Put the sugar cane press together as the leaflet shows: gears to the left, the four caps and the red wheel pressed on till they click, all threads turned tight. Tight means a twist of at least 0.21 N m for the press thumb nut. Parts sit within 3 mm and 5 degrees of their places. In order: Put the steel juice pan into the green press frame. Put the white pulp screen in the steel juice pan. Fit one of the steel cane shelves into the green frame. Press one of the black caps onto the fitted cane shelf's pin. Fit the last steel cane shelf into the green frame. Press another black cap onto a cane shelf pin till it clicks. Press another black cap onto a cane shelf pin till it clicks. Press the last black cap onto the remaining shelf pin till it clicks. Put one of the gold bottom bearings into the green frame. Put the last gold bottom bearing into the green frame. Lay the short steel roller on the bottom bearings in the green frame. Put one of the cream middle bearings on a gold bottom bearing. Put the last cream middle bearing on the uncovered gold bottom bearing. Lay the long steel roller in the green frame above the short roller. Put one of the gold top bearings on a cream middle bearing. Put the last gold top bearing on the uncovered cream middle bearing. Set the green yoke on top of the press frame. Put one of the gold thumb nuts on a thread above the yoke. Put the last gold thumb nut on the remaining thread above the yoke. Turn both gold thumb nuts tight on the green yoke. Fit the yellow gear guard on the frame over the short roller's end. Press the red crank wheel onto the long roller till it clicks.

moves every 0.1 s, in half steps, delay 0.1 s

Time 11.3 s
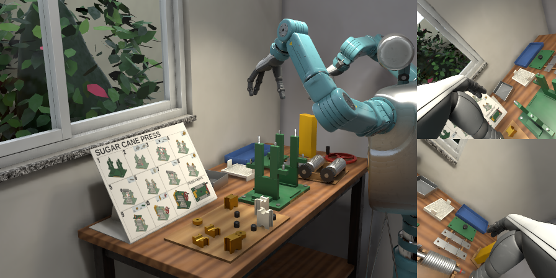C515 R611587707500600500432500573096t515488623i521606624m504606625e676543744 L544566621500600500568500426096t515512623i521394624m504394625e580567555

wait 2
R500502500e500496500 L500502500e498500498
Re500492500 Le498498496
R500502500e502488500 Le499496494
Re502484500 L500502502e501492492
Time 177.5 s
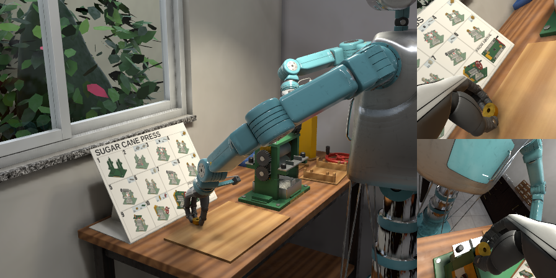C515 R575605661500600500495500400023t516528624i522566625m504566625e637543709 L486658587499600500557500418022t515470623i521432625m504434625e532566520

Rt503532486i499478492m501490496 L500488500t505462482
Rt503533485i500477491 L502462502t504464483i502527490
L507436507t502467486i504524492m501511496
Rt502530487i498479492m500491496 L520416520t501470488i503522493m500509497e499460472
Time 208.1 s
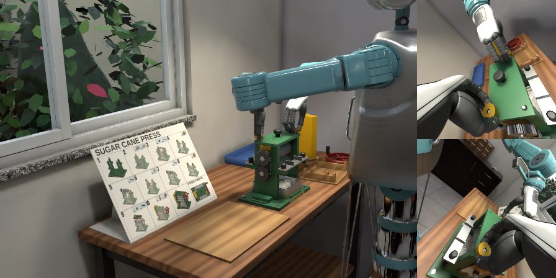C515 R575606661501600500417501444022t515529624i521567625m504565624e655554714 L539606641500600499468499405022t517473624i521434625m504436624e524552548

R502502502502588500500 L498500504500590498500t503463483i499525489m500509496
R500500502502598500500m501493498 L498500502500598498500t502461482i499527488m500511496
R500500502502606502500 L498498504502606500500i500528488
R500500502502610502500 L498498504502610500500t501465484i501528489
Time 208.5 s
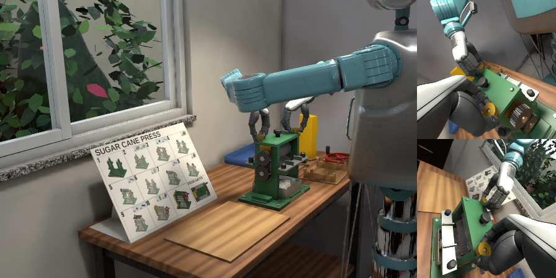C515 R575606661501600500400501501022t515529624i521567625m504565624e654558712 L539606640500600499420500441021t517471624i517434624m503437624e525554557

R500500504502606500500t502514496i499488497m500496499 L498498504500606500500t499479493i504517495m501505498e532486607
R500500504502594500500t500501500i500499500m500499500e420530452 L500498502500594500500t498498500i503503500m501500500
R500498502502556500500t499499500i500501500m500501500e446494475 L500498502500556500500t498501500i502500500m500498500
R500500502502490498500t499499500i500502500m500502500 L500498502500490500500t498501500i501499500m500498500
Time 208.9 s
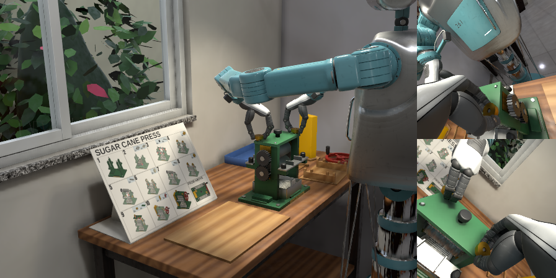C515 R575606661499600500425500566024t516527624i521568626m504565625e639566704 L539606641500600500400500508023t519473624i517433625m504436624e532553578

R500500502500434498500t500499500i500502500m500503500 L500500502500434502500t499501499i500499499m500498499
R502500500500402498500t500499500i500503500m500504500 L500500500500404500500t499502500i500498500m500497500e465510402
R502500500500392500500t500497499i500503500 L500500500500394500500t500504500i500497500m500497500
R500500498498390500500i500503500 L500500500502392498500t500503500i500497500
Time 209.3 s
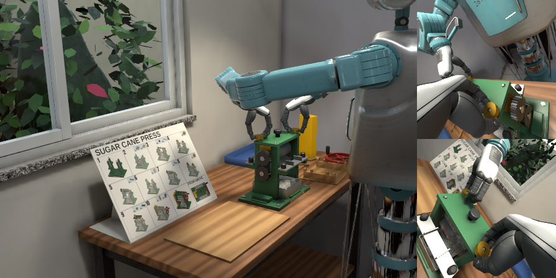C515 R575606661501600501403501523030t515525624i521571626m504569624e646560709 L539606641499600499409499459029t517475624i518429625m503433624e528554568

R500500500498394500500t500497500i500501500 L500498500502396498500t500503500i501498500m500498501e484488412
R500498500498404502500 L500498498502404498500t499502500i502500500m500497501
R498498502498412502500 L502500500502412498500i502501500m501497501
R498500502498414502500i500499500 L504500500502416498500e501512468
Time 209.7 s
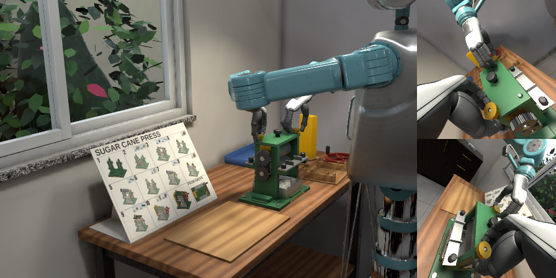C515 R575606661501600501413502451034t515522624i521572626m504570624e655553714 L539606641499600499460499408034t516478624i519427625m503430625e524552550

R498498500498412502500m500501501 L502500500500414498500i501501500
R498498500498410500500 L500500500500408500500
R498500498500402500500 L500498502502402502500
R500500500500396500500m500501500 L498498502502396502500
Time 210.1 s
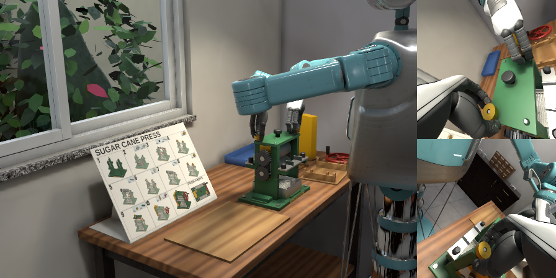C515 R575606662500600501461501408035t515522624i521572626m504571625e649552712 L539606641500600499525499403035t516479624i520429625m504429625e524554547

R500500500500392500500 L498500502502392500500
R500500498500392498500t500503500i500496500m500496500 L500500502500392500500t499498500i501502500m500502500
R500500498500402498500t500505500i500494500m500495500e420488450 L500500500500402500500t499496501i501504501m500504501
R500500500502422500500i500494500m500495500 L500500500498420502500
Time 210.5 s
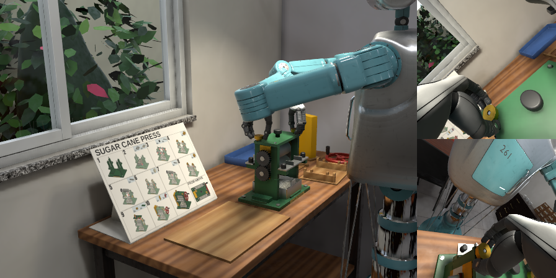C515 R575606661500600499545499411029t515524624i521568626m504569625e627553701 L539606641501600501590500456032t515478624i521430625m504431625e529562563

R500500502502456500500t500504500i500496500m500496500 L500500500498454502500t500501500i500504500m500505500
R500500500502484500500t500510498i500493498m500497499 Lt500494499i499504499m500501499
Rt502528490i499482493m501492496 Lt502477493i499515495m500508497
Rt503537484i499476490m501488495 Lt504461485i499524491m500512495
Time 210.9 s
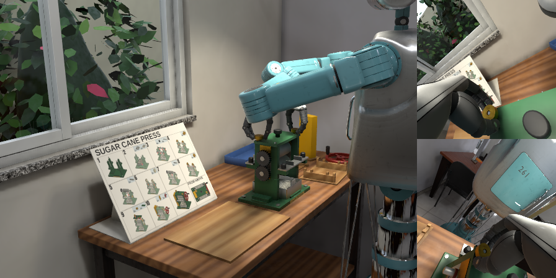C515 R575606661500600500562500422024t516526624i521565625m504565625e623553698 L539605641500600501597500475026t515475624i521435625m504434625e531564569

R498500500502504500500t502529489i499482493m501492497 L500500498498504500500t505459481i499526489m500514494
R498502498500518500500t502530487i498480492m500491496 L498502498500516500500t505457479i499527488m501515494
R498502498500534500500t501527489i498482493 L498502498500534500500t505459480i498526488m501514494
R498502498500554500500t500521493i499486495m500493497 L496502498500554500500t503464483i500523490m501512495e479482450
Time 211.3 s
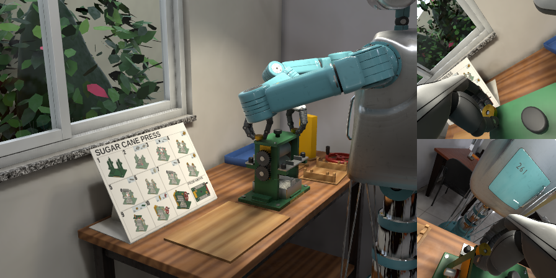C515 R575606662500600500555500417021t517528624i521564625m504565624e624553699 L540606641500600501594500467021t516472624i519436625m504436624e531564568

R498502498500572500500 L496504498500572500500t501470488i500518493m500509497
R498502500500590500500e572500545 L496504500500590500500t500476492i497513496m500507498
R496502502500602500500t500521493i499487496m501494498 L496504498498600500500t499482494i497509497m501505498
R496502502500604502500t501519494i499488496 L494504497500604500500t499485496i499507498m501504499
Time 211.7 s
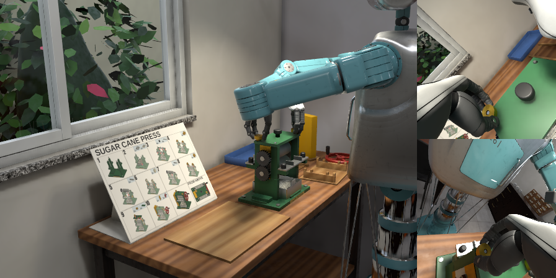C515 R575606661501600501501501400021t516528624i522564625m504565624e635554706 L540606641500600500561500421021t517472624i522437625m503436625e527560556

R496502504500600502500t501520494 L494504497500602498500t498490497i499505498m501503499e490466455
R496502504500594502500t501521493i498487495 L494504499500594498500t497491498
R498502504500590500500t502522493i498486495m500492498 L492504501500588500500t498487496i499508497m500505498
R497502506500586500500t502523492i498485495m500492497 L492502501502586500500t499478493i499513496m500507497
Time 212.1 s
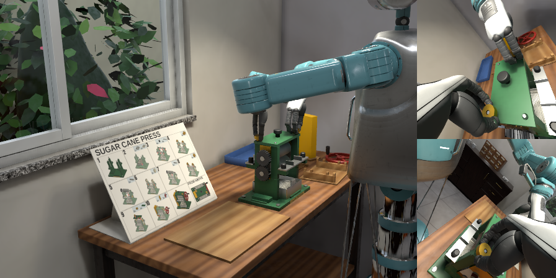C515 R575606661500600501435501424022t516528624i522564625m505566624e651552713 L540606641500600499494499400023t517473624i521436625m504435625e524553546

R497504506500584500500t502525491i499483494m500491497 L492502501502584500500t500468487i499520493m501511496
R499504506502586500500 L492502503500586500500t501463484i499523491m501512495
R499504506502594500500t502524491 L491502505500594500500t500464484i499524490m501513495
R499504508500604500500t503523492 L493502505502602500500t499466485i499523491e514504586
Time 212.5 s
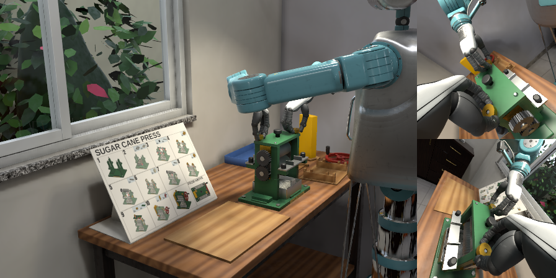C515 R575606660501600500403501477021t515529623i522564625m504566625e654553714 L540606640500600499435499424020t518471624i522436625m504435625e525554552

R499502508500608500500 L493502505502606500500t498470488i498520493m500511496
R499502508502606500500t502517495i498488496m500493498 L495502506500604500500t498479493i498513496m500508497
R501502506504596500500t500506498i499496499m500498499 L497502508500594500500t499493498i498505499m500503499
R503502506502574500500t499500500i500501500m500501500 L497502508500574500500t500501500i500500499m501500500
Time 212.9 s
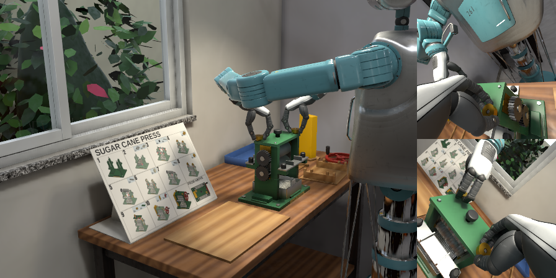C515 R575606660500600499414500551022t517529624i522565625m504566625e643561708 L539606640500600500401500489021t517471624i523436625m504434625e529554571

R503502506502516498500t499499500m500502500 L499502506500514502500t500501500i500499500m500499500e506490519
R501502506502454498500t499499500i500501500m500502500 L499502506500452502500t499502500m500499500
R502502504502414498500t499499500i500502500m500503500 L500500502500412502500t499502500i500499500m500498500
R502502504502396498500t498498499i500503500m500504500e580458546 L500500502500396500500t499505500i499497500m500495500e466508394
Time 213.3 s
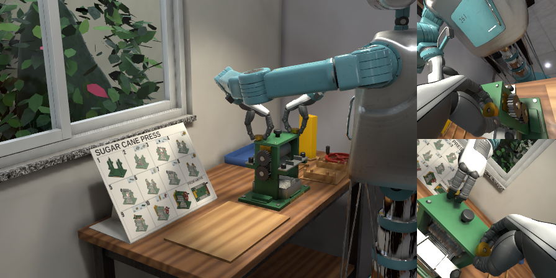C515 R575606661500600500412500548027t517525624i523567625m504569625e640563706 L539606641500600499401500486026t518474624i523432626m504432625e531553576

R502502502500388498500t499497499i500503499m500502500 L500500502502390500500t498505500i498496499
R502502500498388498500t499498500e548448526 L500500500502390498500i498496500m500497500
R502502502498400500500t500499500 L500498498502400498500t498501500i499499500
R500500504498412502500 L500500500502410498500
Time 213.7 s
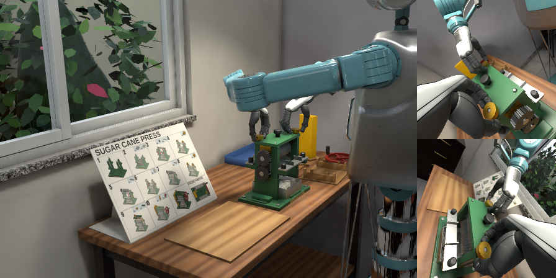C515 R575606661501600501404502471032t515523623i522570624m504571625e653554713 L539606641499600499441498419035t516479624i521428625m504428625e525553555

R498500504498416502500i500500501 L502500502502416500500
R498500502500416500500 L504500500502418500500e502516476
R498500500500416500500 L502500500502416498500
R500500500500410500500 L498500500502408498500
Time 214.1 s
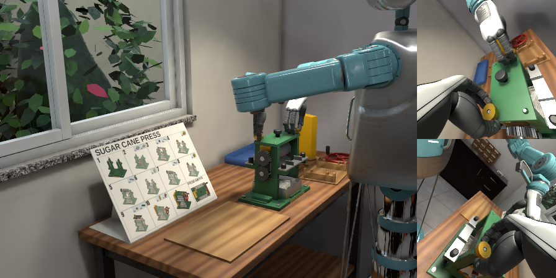C515 R575606661500600501440501420032t515523623i522571625m504571625e652550714 L540606641500600499499499400035t515478624i521429625m505428625e524552547

R500500500500400500500 L498498502502400500500i500499500
R500500500500394498500 L500498502500394502500
R500500500500390498500t500498501i499499500 L500500502500390502500i499500500m500501500
R500500500500396500500t500502501i499495500m500496500 L500500502500396502500t500496500i500505500m500505500
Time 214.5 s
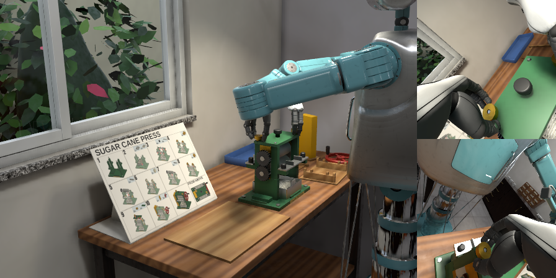C515 R575606661500600500510500400032t515523623i522571625m504571625e638553708 L539606641500600500567500426035t515478624i521428625m505428625e526559553

R500500500500410500500t500503501i499495500e428490453 L500500500500408500500
R500500500502438498500t500504500i499495500m500496500 L502500500500438500500i500505500m500505500
R500500500504472498500t500504500i499500500m500496500 L500502500498472502500t500501500i499500500m499500500
R500502500502494500500t500508498i500494498m500498499 L500502500t501488497i500507498m500503498
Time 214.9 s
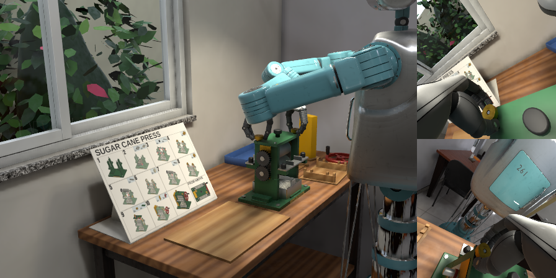C515 R575606661501600500562500421027t515525624i521567626m504567625e623552698 L539606641500600501597500475028t515476624i521433625m504433625e531564569

Rt502524493i499484495m500494498 Lt503472491i499517494m500508496
Rt503534486i499476491m500490496 L500500500t505459482i499526489m501513494
Rt503532487i499479492 Lt506457479i499528488m500513495
R498500500500508500500t503532487i499478492m501489496 L498500500500508500500t506456478i500529487m500514495
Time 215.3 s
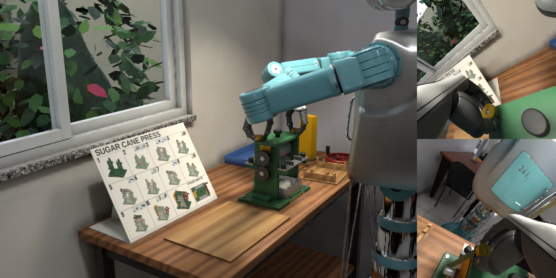C515 R575606661500600500562500421022t515528624i521565625m504566624e623552698 L539606641500600500597500475022t515473623i519435624m504436624e531565569

R498500500500536500500t503533487 L498500500500536500500i501530487e485484468
R500500500502568500500t503532487 L498500502500568500500t506459480i500528488
R498500500502592502500t503530488i499480492m500490496 L498500502500592500500t505464485i498523491m501509497
R498500500500604502500t503527490i499482494m500491497e584500550 L498500502500606500500t505470489i499518494m501507498
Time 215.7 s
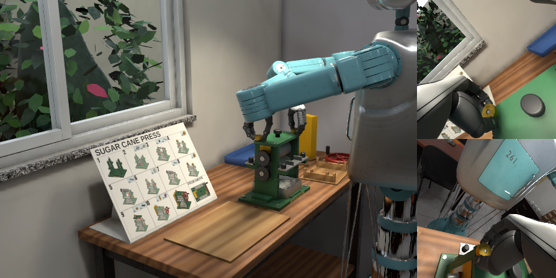C515 R575606661500600501531501405022t515528624i522564625m504566625e628553702 L539606641500600500583500444021t514473624i520436625m503437624e529562563

R498500502498608502500t502523492i499484495m500492497 L498500500500610500500t503476492i501515495m501504498
R498500502498604500500t502519494i498487496m500494498 L498502500500608498500t501482495i500511497m501502499e487462445
R500500502500596500500t501517495i498488496 L498502502500598498500t500487497i500509498m501501500
R500502504500590502500t501515496i498489497m501495499 L498500500500590498500t500488497i500508498
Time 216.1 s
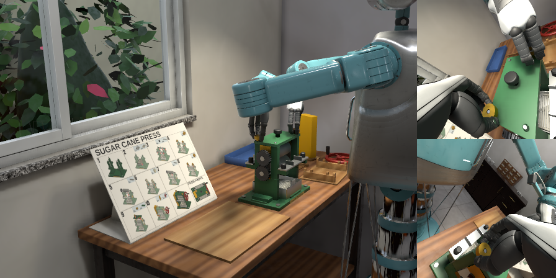C515 R575606661501600501456501410022t515528624i522565625m504566625e646552711 L539606641500600499519499402023t516473624i521435625m504437624e525556548

R500502504500586502500t501513496i499490497 L496500500500586500500t500486496i500509497
R500502504500584500500t501516496i499489497e528522503 L496502502502586500500t500483495i499512496m500504498
R500502504500586500500t502519494i499486495m500493497 L498500502502586498500t501477492i499517494m500506497
R502502504502592500500t502521493i498484495m500491497 L498500502500594498500t502469488i499522492m500509496
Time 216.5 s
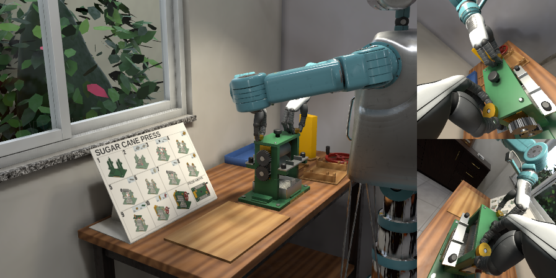C515 R575606661500600500411500454023t515528624i522565625m504567625e655552714 L539606641499600500457499410023t516473624i521434625m504436624e524553548

R499502506502600500500 L498500504500602500500t502465485i499525490m501510496
R499500506502608500500t504522492i498483494m501490496 L498500504500606500500e519498596
R499500506502612500500t503520494i499485495m501491497 L498500502500610500500t502470488i498522491m501509497
R501500506502604500500t501509498i500493498m500496499 L500500502500604500500t501486496i498510497m500504499
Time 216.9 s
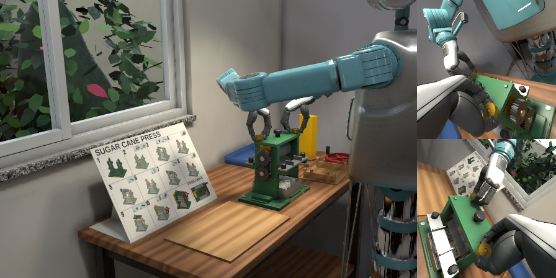C515 R575606660500600499404500527022t515528624i521565625m504567625e650560711 L539606641500600500407500464021t516471623i523434625m504436624e527555564

R501500506502590498500t499500500i500501500m499500500 L500498502500588500500t501501500i499500500m499500500
R503500506504538498500t500499500m499501500 L500498502500536500500t500501500i500499500m500499500
R502500502502470498500t502499500i499501500m500503500e520484518 L500500502500470502500t500502500i501499500m500499500e487498471
R500500500502422498500t501499500i500502500m500504500 L500500500500422502500t500502500i501499500m500498500
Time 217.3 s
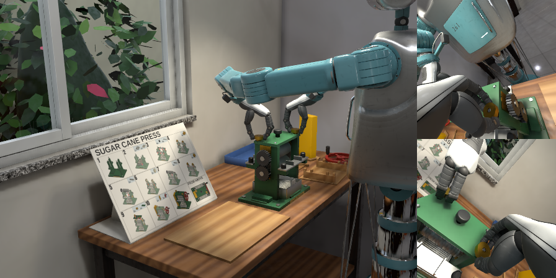C515 R575606661499600500423500564026t513526624i522567626m503567625e637567703 L539606641500600500400500505025t516474624i522432625m504435625e533553580

R502502500502400498500t500497500i500503500m500505500 L500500500500400500500t500503500i500497500m500496500
R502502500500392498500t500497499i500503499m500503500e575456539 L500500500502392498500t500503500m500496499e470504395
R502502502498392498500t500497499i500503499 L500500500502392498500t500502500
R500502502498398500500t500499500i500502500e532450521 L500498500502400498500m500498500
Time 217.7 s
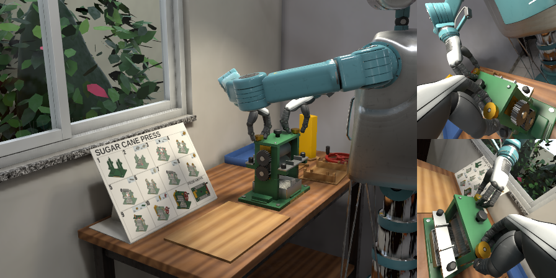C515 R575606661501600501400501497033t514523624i522571625m504572625e651559711 L539606641499600499422499437032t516477624i522429625m504431624e526554561

R500500502498408502500 L500500500502410500500t499501500m500498501
R500500502500416500500 L500500500502416500500
R498500502500416500500 L502500500502416498500e501508472
R498500500498414500500 L502500500500414498500i499499500e505530486
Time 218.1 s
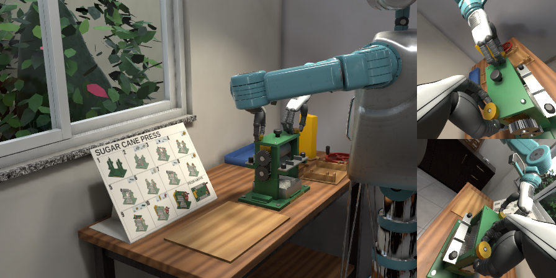C515 R575606661500600501424501435034t514522624i521572625m504572625e654551714 L539606641499600499478499402034t515478624i522429625m504429625e524551548

R498500500498408500500 L500500500500408500500m500499500
R498500500500402500500 L500500502502400500500
R500500500500396500500 L498500502502394500500
R500500500500392500500t501499500 L498500502500392500500t500500501
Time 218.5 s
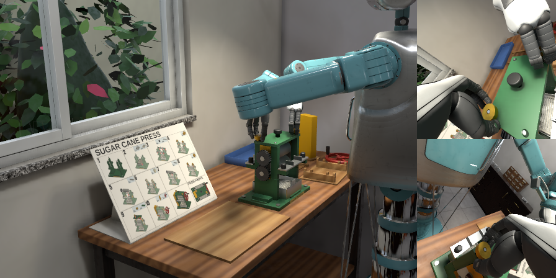C515 R575606661500600500483500401034t514523624i521572625m504572625e644553711 L539606641500600500546499411035t515478624i521428625m504428625e525557549

R500500500500394498500t501504500i500496500m500496500e412494450 L500498500500394502500t500497501i500505500m500504500e520524586
R500500500502404498500i500495500m500495500 L500500500500404502500t500496500
R500500500502426500500i500495500 L500500500498426502500t500495500i500505500m500504500
R500500500502462500500t500500501i500495500m500496500 L500500500498462502500t500500499i500504500m500504500
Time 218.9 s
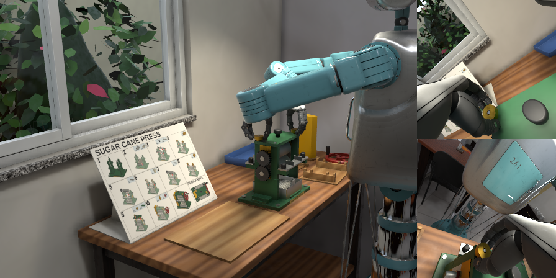C515 R575606661500600499554499416028t515525624i521568625m504568625e626553701 L539606641500600501594500465029t515476625i521432625m504432625e529563564

Rt500508498i499495498m500498499 Lt501491498i500505499m500502500
R500502500504498500500t502526492i499485495m501494497 L500500500498498500500t502476493i500514496m501506498
Rt504541481i499476489m501488494 Lt503471491i499516494m501506497
Rt505543478i499472488m501487495 Lt503471490i499517494m501507497
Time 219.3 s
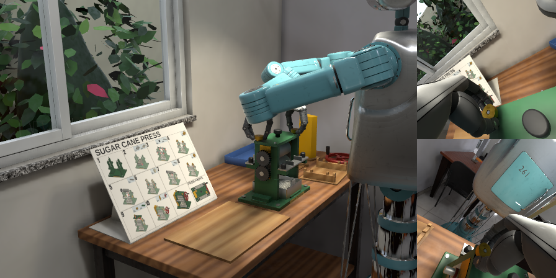C515 R575606661500600500562500422023t516528624i521565625m504565624e623552698 L539606641500600500597500475024t515473624i522435625m504434625e531564569

R500500498500512500500t504544477i498471487m501485494 L498500500500514500500t504467487i499520492m500509496
R500500498500544500500t503542478 L498500500500544500500t505465485i499522491m500510496
R498500498500574500500t501539481i499474489m500486495e555502539 L498500500500574500500t505462483i498525490m500513495e474476435
R498500498500596500500t501534485i498479492m500488496 L496500498500596500500t504463484i498523491
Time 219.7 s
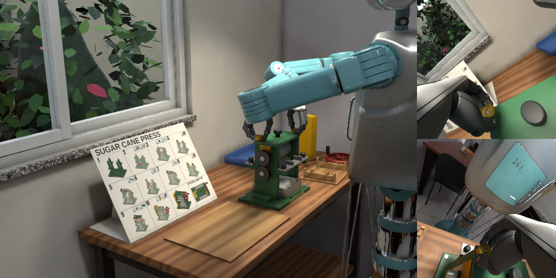C515 R575606662500600501544501410020t516529624i523562624m505566624e626553700 L540606641500600500589500455021t516472624i522437624m504435624e530564566

R498500500500492500500t504530488i496485494m500489496 L498500500500492500500t502466486i499522492m501511496
Rt508530488
Rm500487495
Ri499482493m500489496
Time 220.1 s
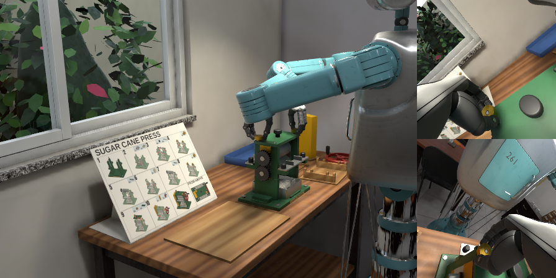C515 R576606662501600500540500408020t515529624i521563624m504566625e629553702 L540606641500600500587500451020t517471624i519436625m503435624e529563563

Lt500466485i501523491
R496500498500502500500t504532487i499481493m501487495 Lt499468486i501521491m501510496
R496500498500512500500t506541479i497474488m501483492 Lt498475491i501516494m501507497
R494498497498524502500t506542478 Lt496483494i500511496m501505498
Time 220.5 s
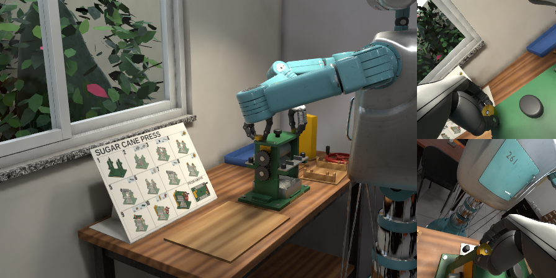C515 R576606662501600501539500408020t516529624i523563624m504566625e629553702 L540606641500600500587500451020t517471624i520436625m503435625e529563563

R494496497498532502500t506545476i496472487m501480492 Lt496490497i500506498m501502499
R494496497500534502500t507545476i494474488 Lt496492498i500504499m501502500
R492498497500534502500t508544477i494476489 Lt498490498i500505499m501504499
R490498497500534502500t510542479i497476489e523494514 Lt499484496i500509498m500506498
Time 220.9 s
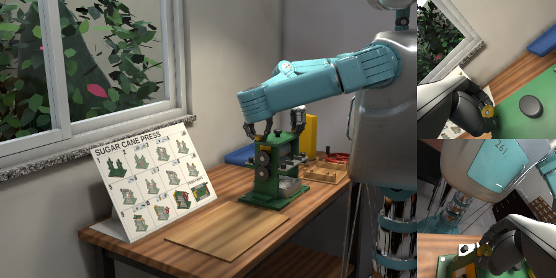C515 R576606662500600500518500402019t512529624i522561624m503567625e633554705 L540606642500600500587500451023t514473624i521436625m504434625e529563563

R490498499500528502500t510539481i498478490m502481492 Lt500479494i499512496m500508497
R490498499500520502500t510536484i497482492m501482493 Lt500480494
R498500500500494500500t511535485 Lt500479493i499512496m501509497
Rt510536484
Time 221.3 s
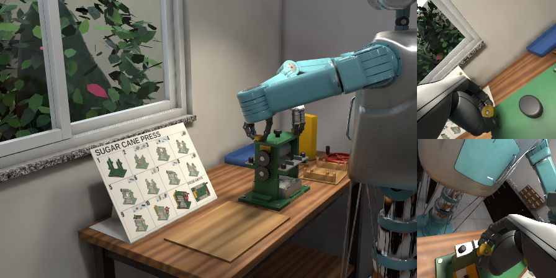C515 R576606661500600500504500400019t512529624i525559624m504567626e638554708 L540606642500600500587500451022t514472624i521437625m504434625e529563563

Rt511536484
hold
hold
R498500500500500500500t509535485i498483493m502483493 Lt501480494
hold
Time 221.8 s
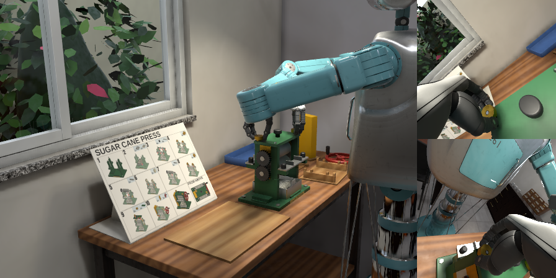C515 R576606661501600500509499400019t514529624i522560624m503566626e637554707 L540606641500600500587500451022t514472624i522437625m505434625e529563563

hold
hold
R500500500500500500500
hold
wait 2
